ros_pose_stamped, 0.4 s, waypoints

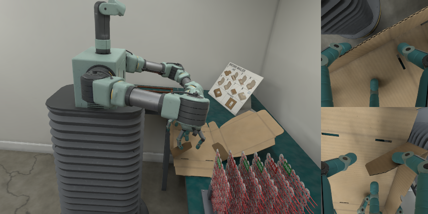R 433 -82 62, 2 3 -100, -91 42 -1, 70, tips 0 -43 145, 38 21 145, -37 21 146. L 390 106 32, -28 4 -96, 2 100 3, 92, tips 0 53 147, 46 -26 147, -48 -28 146. Base. Camera 268 -1028 661, 2 91 -41, 100 1 7
right_pose: {position: {x: 0.4327, y: -0.0819, z: 0.0616}, orientation: {x: -0.538, y: 0.842, z: 0.007, w: 0.019}}
right_gripper: {position: 0.0704}
right_thumb: {thumb_x: 0.0000, thumb_y: -0.0434, thumb_z: 0.1452}
right_index: {index_x: 0.0382, index_y: 0.0208, index_z: 0.1455}
right_middle: {middle_x: -0.0371, middle_y: 0.0211, middle_z: 0.1456}
left_pose: {position: {x: 0.3896, y: 0.1064, z: 0.0317}, orientation: {x: -0.010, y: -0.990, z: -0.018, w: 0.141}}
left_gripper: {position: 0.0920}
left_thumb: {thumb_x: 0.0000, thumb_y: 0.0532, thumb_z: 0.1469}
left_index: {index_x: 0.0461, index_y: -0.0263, index_z: 0.1466}
left_middle: {middle_x: -0.0481, middle_y: -0.0283, middle_z: 0.1462}
base: {forward: 0.0000, left: 0.0000, turn_left: 0.000}

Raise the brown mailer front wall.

right_pose: {position: {x: 0.4009, y: -0.0433, z: 0.0518}, orientation: {x: -0.582, y: 0.812, z: 0.024, w: -0.003}}
right_gripper: {position: 0.0695}
right_index: {index_x: 0.0364, index_y: 0.0205, index_z: 0.1454}
right_middle: {middle_x: -0.0367, middle_y: 0.0215, middle_z: 0.1456}
left_pose: {position: {x: 0.3887, y: 0.1071, z: 0.0247}, orientation: {x: -0.011, y: -0.988, z: -0.023, w: 0.152}}
left_gripper: {position: 0.1044}
left_index: {index_x: 0.0445, index_y: -0.0261, index_z: 0.1465}
left_middle: {middle_x: -0.0641, middle_y: -0.0383, middle_z: 0.1456}
